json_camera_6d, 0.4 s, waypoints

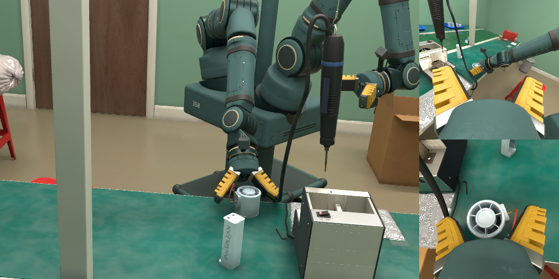R 83 137 1223, 7 89 -45, -99 0 -15, 87. L 316 -111 1316, -88 25 -40, -48 -40 79, 87. Camera 615, 7 -92 -38
{"right": {"position": [0.083, 0.137, 1.223], "rotation": [0.137, -0.457, -0.879, -0.988, -0.004, -0.152], "gripper": 0.087}, "left": {"position": [0.316, -0.111, 1.316], "rotation": [-0.039, -0.883, -0.469, -0.476, -0.396, 0.785], "gripper": 0.087}}

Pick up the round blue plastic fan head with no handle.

{"right": {"position": [0.083, 0.139, 1.222], "rotation": [0.136, -0.458, -0.878, -0.989, -0.012, -0.147], "gripper": 0.047}, "left": {"position": [0.316, -0.111, 1.316], "rotation": [-0.039, -0.882, -0.469, -0.476, -0.396, 0.785], "gripper": 0.087}}
